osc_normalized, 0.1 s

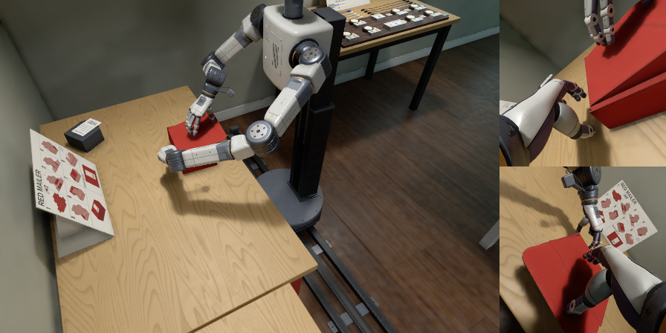R 457 4 133, 5 -3 -100, 87 49 3, 96, tips 15 -13 122, 21 106 124, 4 106 125, -12 107 122, -27 103 103. L 625 97 59, 4 -30 -95, -12 94 -30, 62, tips 15 -8 125, 24 -85 126, 6 -86 125, -10 -40 66, -21 -39 60. Base. Camera 699 1155 1041, -26 -66 -71, -92 38 -1

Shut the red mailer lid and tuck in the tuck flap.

[-0.013, -0.001, -0.090, 0.028, 0.011, 0.000, -1.00, 0.005, 0.012, -0.001, 0.000, 0.000, 0.000, 0.000, 0.000, 0.000, 0.000, 0.000, 0.000, 0.000, 0.000, 0.000, -0.007, -0.129, -0.008, 0.000, 0.000, 0.000, -0.28, 0.000, 0.000, 0.000, 0.000, 0.000, 0.000, 0.000, 0.000, 0.000, 0.000, 0.000, 0.000, 0.000, 0.000, 0.000, 0.000, 0.000, 0.000]
